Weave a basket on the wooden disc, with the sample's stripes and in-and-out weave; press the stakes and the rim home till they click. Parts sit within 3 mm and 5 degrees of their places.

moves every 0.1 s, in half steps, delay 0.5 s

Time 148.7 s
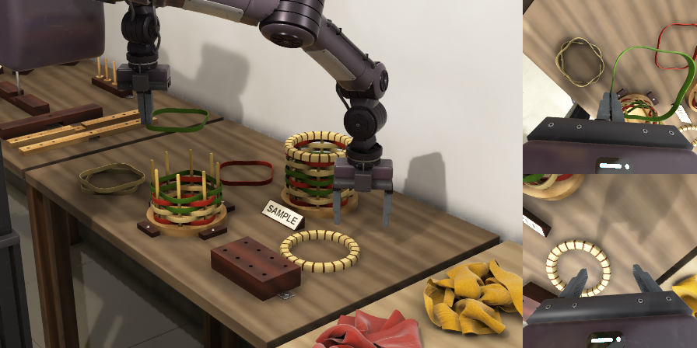C522 R545687638500600500599500488084e508572591 L432660706500600500600500492002e385557749

L509508428
L503518457e536514467
L501520483
L497516498
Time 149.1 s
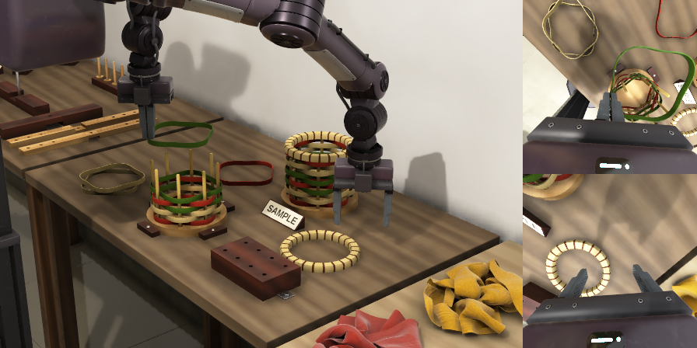C522 R545687638500600500599500488084e508571591 L436660683500600500600500492002e405563740

L496508502
hold
hold
hold
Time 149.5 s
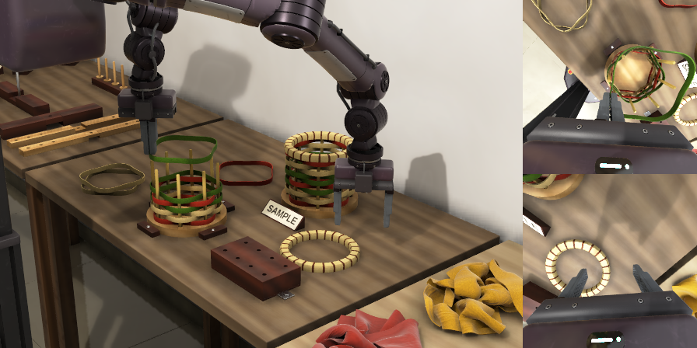C522 R546687638500600500599500488084e508571591 L439663669500600500600500492002e414567732

L500508500500496500500
L499516502500492500500
L499520502500494500500
L497526500
